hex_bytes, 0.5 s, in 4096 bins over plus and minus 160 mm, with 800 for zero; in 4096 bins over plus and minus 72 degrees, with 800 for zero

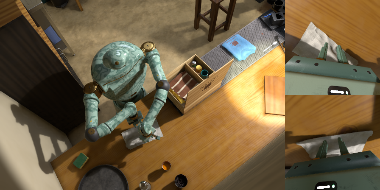R -273 1605 557, 8 98 -17, 92 0 40, 34. L -191 1604 449, 2 100 -3, -66 -1 -75, 29. Base. Camera 1650, -13 89 44, 99 15 0

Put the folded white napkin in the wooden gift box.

800800800800800800B0270794C8607F081CA7AB66800800800
